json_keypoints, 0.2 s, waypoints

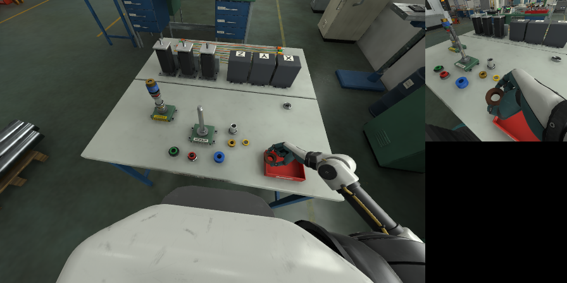R 336 -221 128, -13 63 -77, 98 21 0, 28, tips 13 18 124, 14 76 125, 6 45 63, -10 43 56, -22 42 51. Base. Camera 58 -1 698, 50 6 -86, 11 -99 -1
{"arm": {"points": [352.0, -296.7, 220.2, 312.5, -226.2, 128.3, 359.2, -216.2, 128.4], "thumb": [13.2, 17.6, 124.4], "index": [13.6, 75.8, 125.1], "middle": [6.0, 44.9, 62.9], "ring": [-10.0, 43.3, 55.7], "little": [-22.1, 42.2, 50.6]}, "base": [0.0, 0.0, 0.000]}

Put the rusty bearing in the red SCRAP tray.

{"arm": {"points": [351.5, -295.6, 221.0, 319.5, -223.8, 129.0, 351.4, -216.8, 129.1], "thumb": [18.2, 59.7, 109.3], "index": [21.5, 33.8, 108.5], "middle": [6.0, 44.9, 62.8], "ring": [-10.1, 43.5, 55.6], "little": [-21.7, 42.2, 50.5]}, "base": [10.3, -39.0, -0.022]}
